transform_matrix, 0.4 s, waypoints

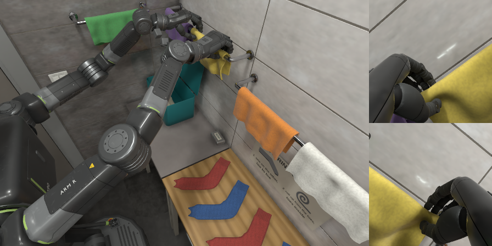R 736 99 1377, 69 15 -71, 69 15 71, 18, tips 16 32 124, 21 65 125, 4 65 125, -13 62 122, -28 63 109. L 736 277 1376, 70 -9 -71, -70 10 -70, 21, tips 16 -30 123, 20 -66 125, 4 -66 124, -13 -64 122, -28 -65 109. Base. Camera 310 -476 1755, 30 61 -73, 90 -44 0
right matrix: -0.212 0.692 0.690 0.736 0.977 0.149 0.150 0.099 0.001 0.706 -0.708 1.377; gripper: 0.018; thumb: 0.016 0.032 0.124; index: 0.021 0.065 0.125; middle: 0.004 0.065 0.125; ring: -0.013 0.062 0.122; little: -0.028 0.063 0.109
left matrix: -0.139 -0.704 0.697 0.736 -0.990 0.103 -0.093 0.277 -0.006 -0.703 -0.711 1.376; gripper: 0.021; thumb: 0.016 -0.030 0.123; index: 0.020 -0.066 0.125; middle: 0.004 -0.066 0.124; ring: -0.013 -0.064 0.122; little: -0.028 -0.065 0.109
base: 0.000 0.000 0.000

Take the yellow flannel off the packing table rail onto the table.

right matrix: -0.211 0.692 0.690 0.734 0.977 0.149 0.150 0.098 0.000 0.706 -0.708 1.380; gripper: 0.004; thumb: 0.016 0.041 0.121; index: 0.021 0.060 0.124; middle: 0.004 0.061 0.124; ring: -0.013 0.060 0.122; little: -0.028 0.062 0.109
left matrix: -0.139 -0.703 0.698 0.733 -0.990 0.103 -0.094 0.278 -0.006 -0.704 -0.710 1.380; gripper: 0.003; thumb: 0.016 -0.039 0.121; index: 0.020 -0.062 0.124; middle: 0.004 -0.065 0.124; ring: -0.013 -0.063 0.122
